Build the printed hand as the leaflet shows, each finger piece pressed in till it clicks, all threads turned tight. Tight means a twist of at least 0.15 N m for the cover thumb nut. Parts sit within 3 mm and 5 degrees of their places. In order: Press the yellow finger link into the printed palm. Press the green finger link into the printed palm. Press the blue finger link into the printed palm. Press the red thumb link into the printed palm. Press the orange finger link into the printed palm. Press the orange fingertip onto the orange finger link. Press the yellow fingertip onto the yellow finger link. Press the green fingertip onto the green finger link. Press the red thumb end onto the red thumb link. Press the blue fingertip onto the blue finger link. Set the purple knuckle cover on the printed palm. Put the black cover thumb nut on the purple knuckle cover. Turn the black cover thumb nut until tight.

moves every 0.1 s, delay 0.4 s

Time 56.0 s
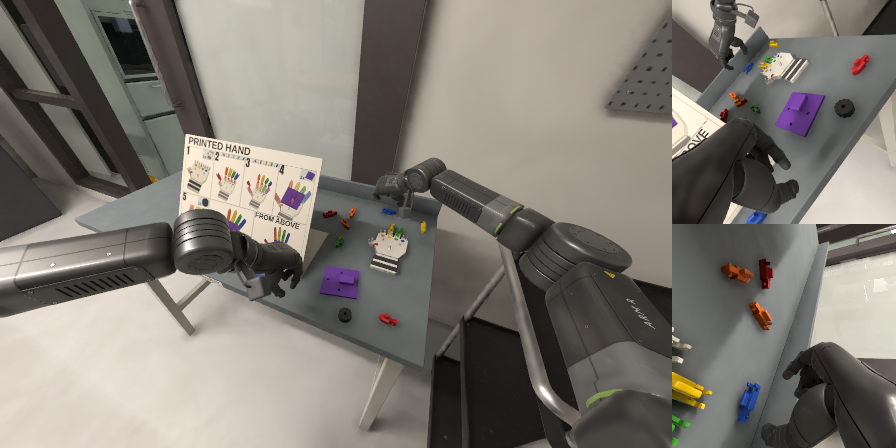C538 R549602414527579555410500544040t515509624i515584625m506544574r490540566l478539559e595563310 L477603324500600500431500428005t515468625i515439626m506456574r490460566l479460560e389550271 E486532

hold
hold
hold
hold
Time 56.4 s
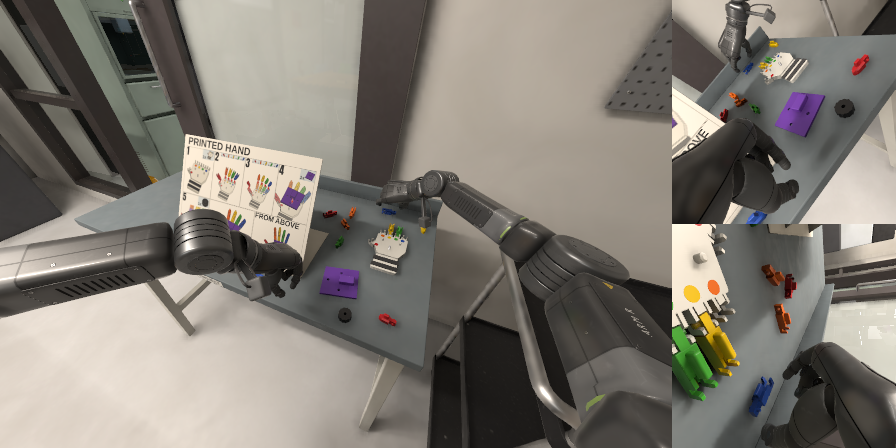C538 R551608415516576563403500524040t515509624i515584625m506544574r490540566l478539559e595568309 L477603324500600500431500428005t515468625i515439626m506456574r490460566l479460560e389550271 E486532

R499501499500500501500
R499504500
R500509500500499501500
R499511499
R500512498
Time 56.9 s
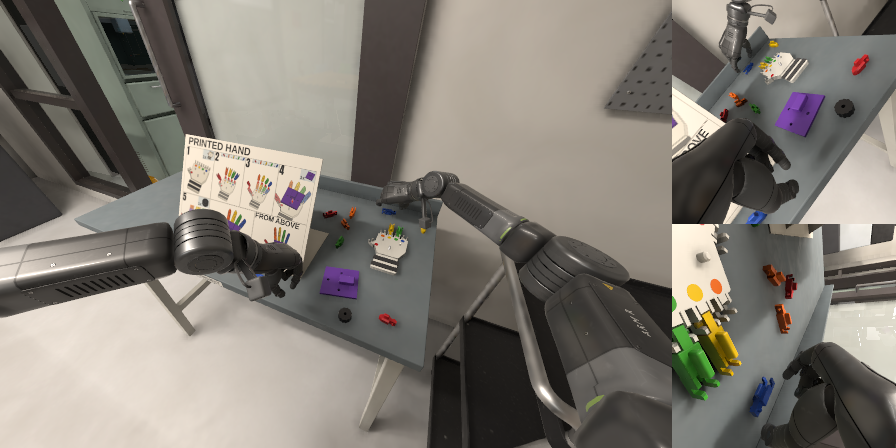C538 R551608414515576563403500524040t515509624i515584625m506544574r490540566l478539559e596569309 L477603324500600500431500428005t515468625i515439626m506456574r490460566l479460560e389550271 E486532

R500508498
hold
R499500499
hold
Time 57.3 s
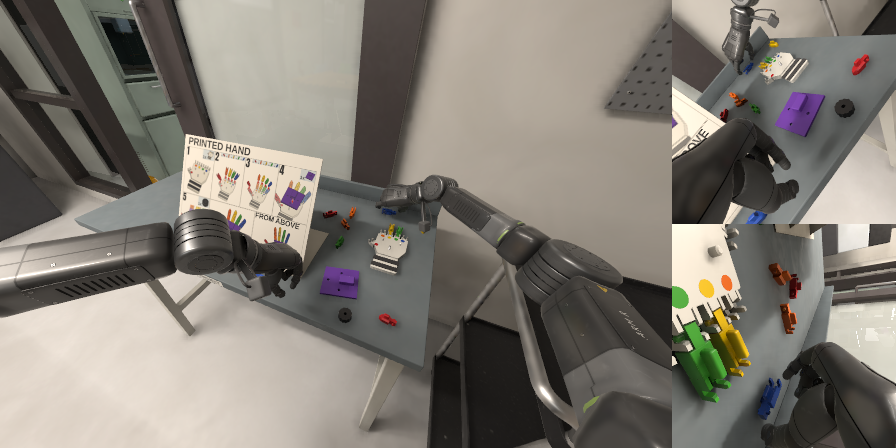C538 R551612415513577563403498523040t515509624i515584625m506544574r490540566l478539559e595571309 L477603324500600500431500428005t515468625i515439626m506456574r490460566l479460560e389550271 E486532

hold
hold
Rt502500500e500492502
Re501485502
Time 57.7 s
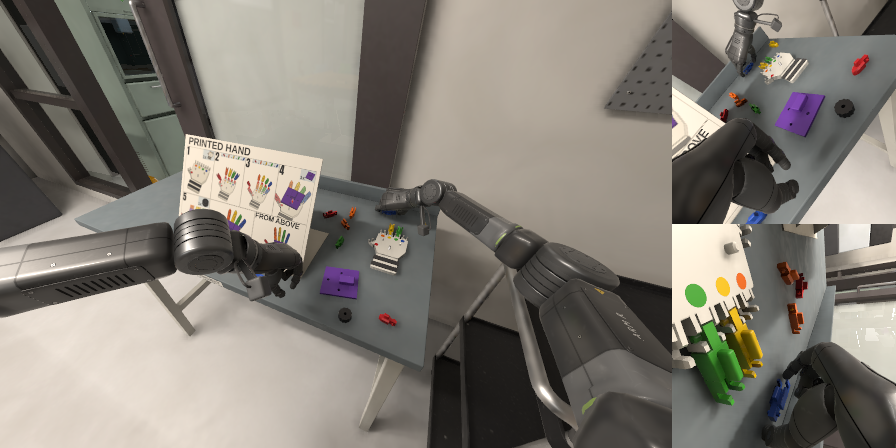C538 R551614415513576563403498523040t514509624i515584625m506544574r490540566l478539559e595572309 L477603324500600500431500428005t515468625i515439626m506456574r490460566l479460560e389550272 E486532

Re501484503
Re500485503
Re499486503
Rt503501501e498486503
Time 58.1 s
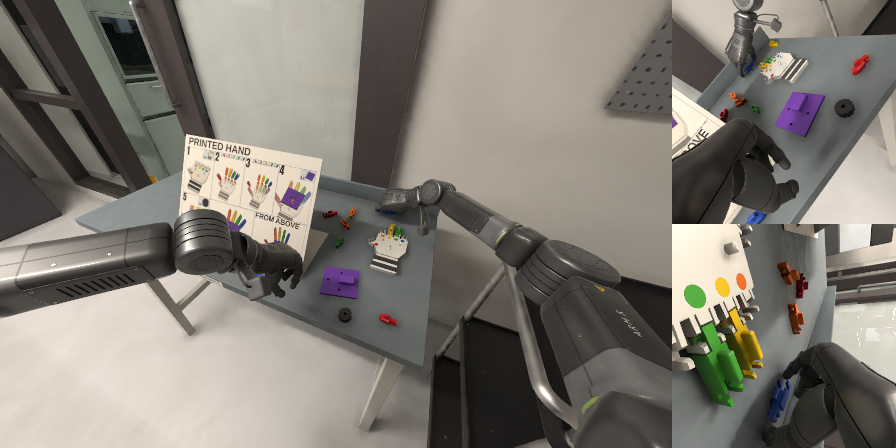C538 R551614415514576563403499523040t514509624i515584625m506544574r490540566l478539559e595571309 L477603324500600500431500428005t515468625i515439626m506456574r490460566l479460560e389550272 E486532

Re498486503
Re497487503
Rt503500500e496489503
hold
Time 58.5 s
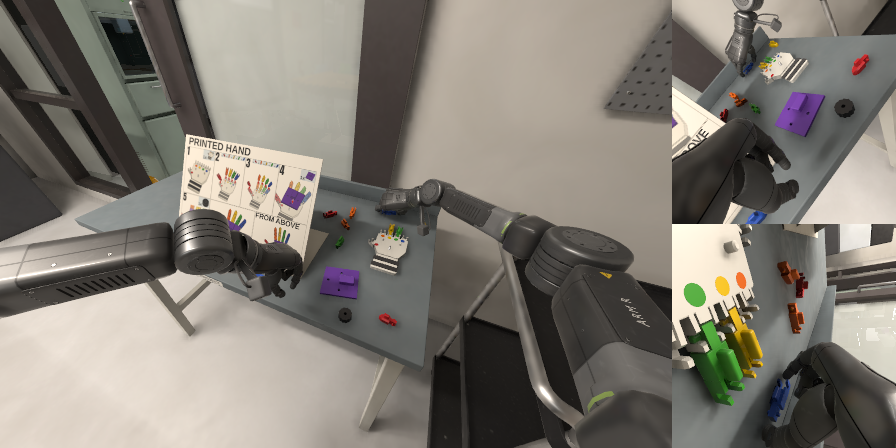C538 R552614415514576563403498523040t514509624i515584625m506544574r490540566l478539559e595564310 L477603324500600500431500428005t515468625i515439626m506456574r490460566l479460560e389550272 E486532

Rt503500500
hold
Rt504500500
hold
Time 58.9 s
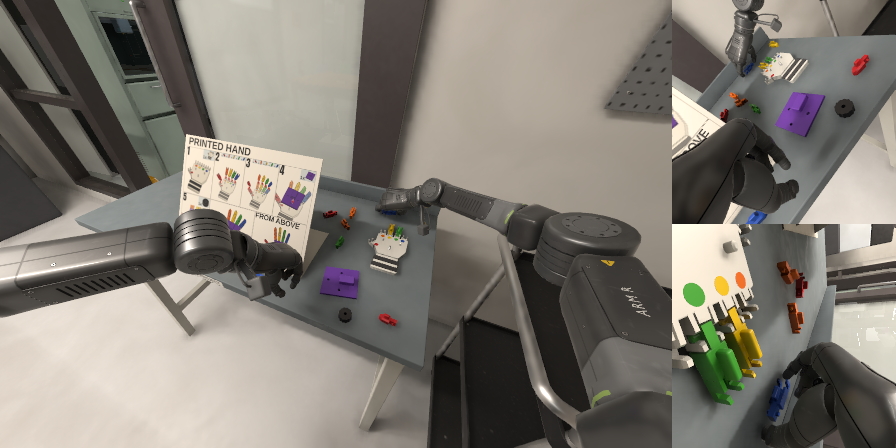C538 R552614415514576563403499523040t514509625i515584625m506544574r490540566l478539559e595558311 L477603324500600500431500428005t515468625i515439626m506456574r490460566l479460560e389550272 E486532

Rt502502500i500497500
Rt501504500i500495500
Ri500495500
Rt501504500i500495500
R499499499500501501500t501504500i500495500
R499499498500500501500t501504500i500495500
Rt502504500i500495500
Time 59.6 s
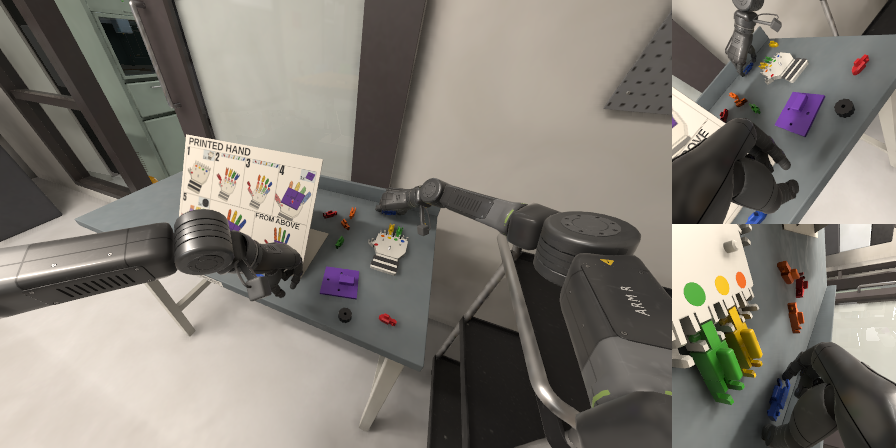C538 R552614415514576563403499523037t514510624i515580625m506544574r490540566l478539559e594557311 L477603324500600500431500428005t515468625i515439626m506456574r490460566l479460560e389550272 E486532

Rt502505500i500495500
R498499499500500500500t502501500i500499500
Rt502505500i500495499m500500499r500500499
R499497499t502510499i501491498m500500497r500500497l501500497
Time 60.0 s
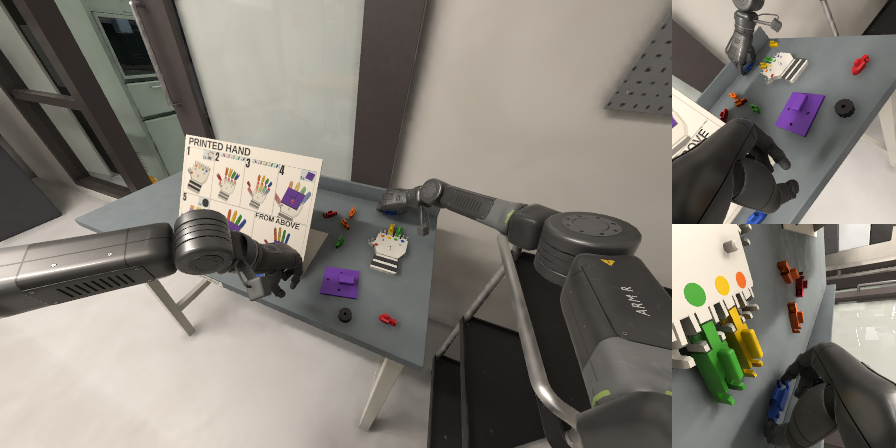C538 R552614415513577563403498523032t513513624i515575625m506544574r490540566l478539559e595557311 L477603324500600500431500428005t515468625i515439626m506456574r490460566l479460560e389550272 E486532

R500487498t502513499i501489498
R500477497499503501500m500500497r500500497
R499476496494511502500t501513498i501489498m500500497r500500497l501500498
R499483494490520503500i501488498m500500497r500500497l501500498e488465505
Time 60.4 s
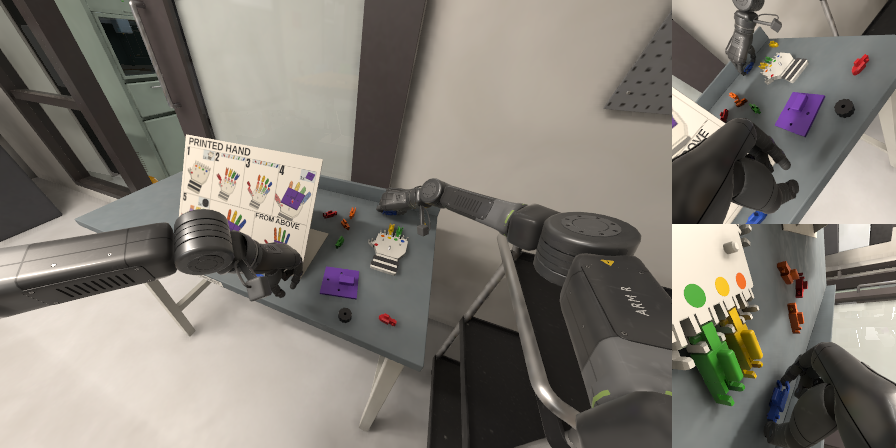C538 R551614415514577563403498523031t513513624i515573625m506544574r490540566l478539559e595557311 L477603324500600500431500428005t515468625i515439626m506456574r490460566l479460560e389550272 E486532

R501488494488525505500m500500497r500500497l500500498e486467504
R503491494489526506500m500500497r500500497l500500498e490478501
R503494493489526508500e493490502
R502496493490526509500t500512499i502488498m500500497r500501498l500501498e496498501
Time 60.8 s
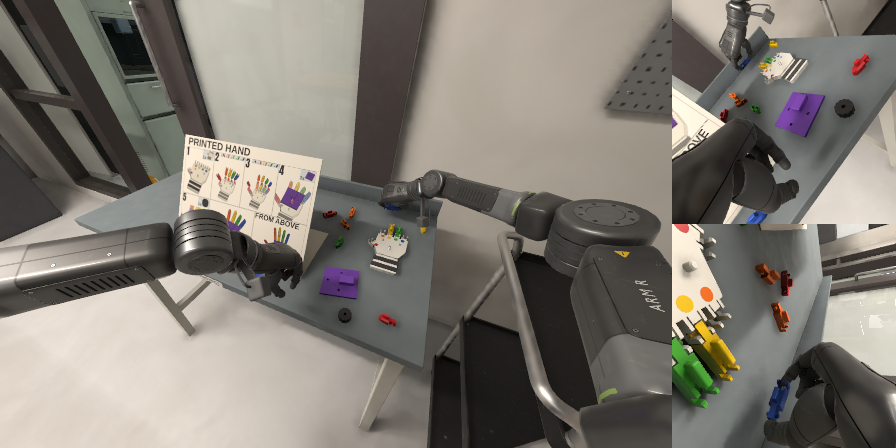C538 R552607414518581556406498534029t514515624i515573625m506544570r490540562l479539556e595552310 L477603324500600500431500428005t515468625i515439626m506456574r490460566l479460560e389550272 E486532

R503496493491526510500e498501501
R503497493491526510500
R503497493492526511500m500501498r499501499l500501499e498501501
R503497493494526512500
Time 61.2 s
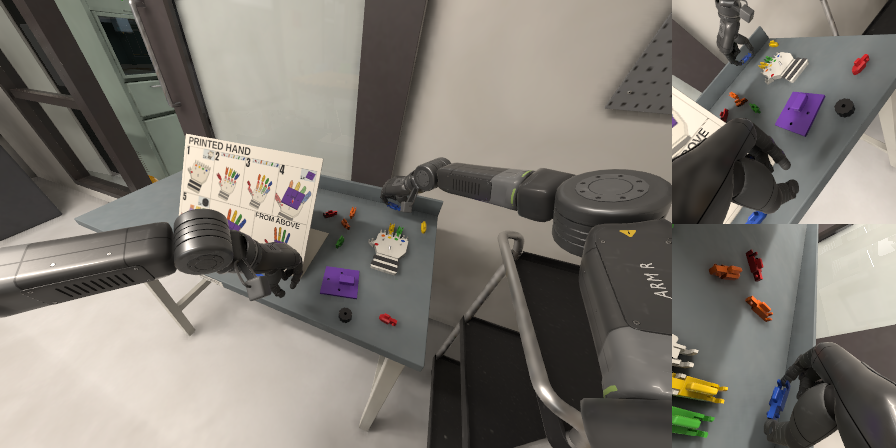C538 R554605410527590534425498566029t514515624i515573625m506544566r490540559l479539553e591541311 L477603324500600500431500428005t515468625i515439626m506456574r490460566l479460560e389550271 E486532

R504498493495525512500
R504497493496525513500r500501499l500501499
R504498492497526513500
R505499492498526513500e507502496
